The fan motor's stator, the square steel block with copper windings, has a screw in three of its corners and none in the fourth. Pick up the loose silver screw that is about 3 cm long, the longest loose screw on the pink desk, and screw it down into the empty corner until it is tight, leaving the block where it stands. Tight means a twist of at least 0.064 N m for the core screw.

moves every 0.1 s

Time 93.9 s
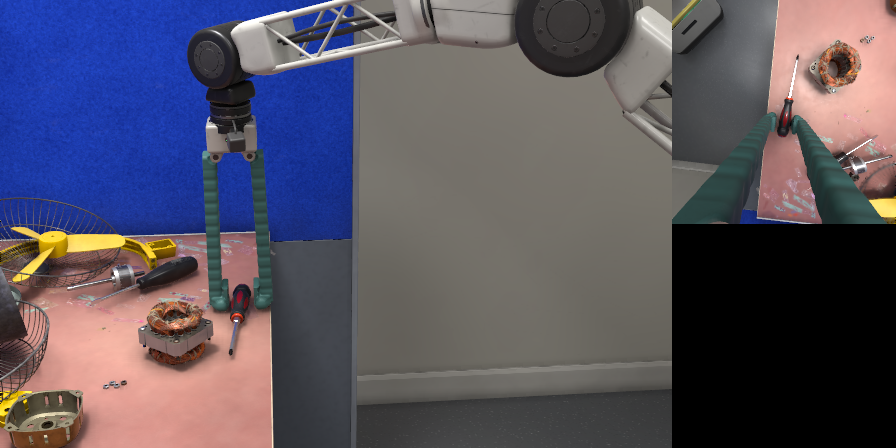C522 R458652547499600508401500490042e572525480

R500496501519500502500
R500497500519500502500
R501497500519500502500
R500498500519500502500
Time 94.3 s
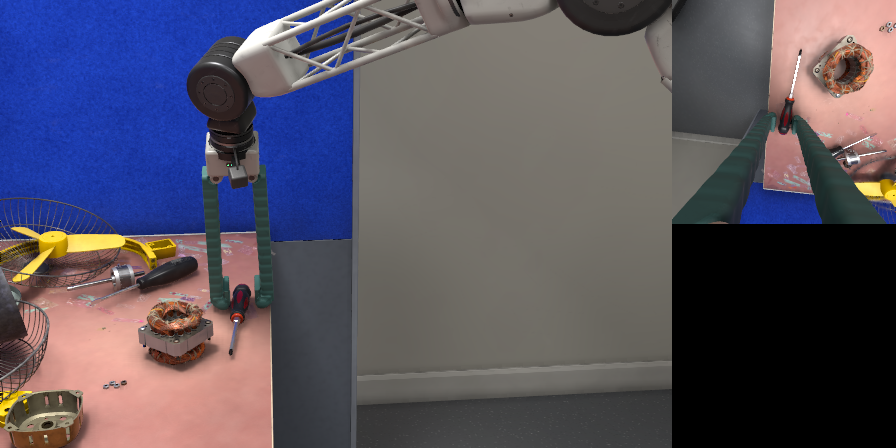C522 R459651547496594535401500490042e576512465

R500498501518500501500
R500498501518500501500
R500498500518501502500
R500497500519501502500
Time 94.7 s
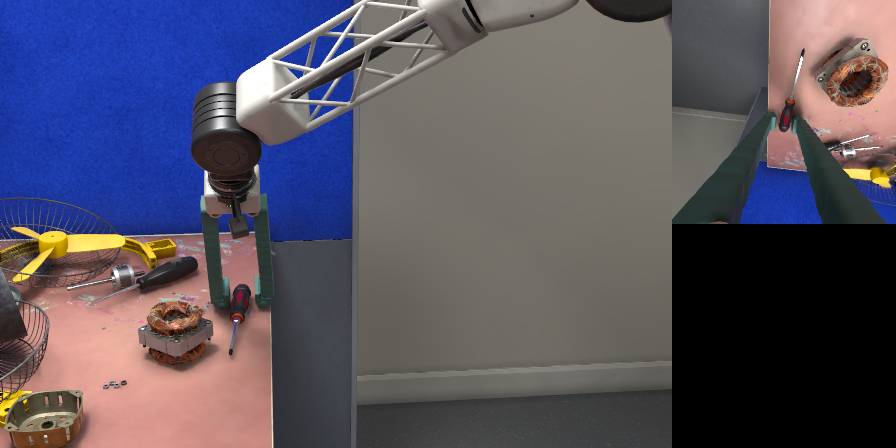C522 R459651547494581558401500490042e576508453

R500499501517500501500
R499502500511500500500
R500502500
R500502500
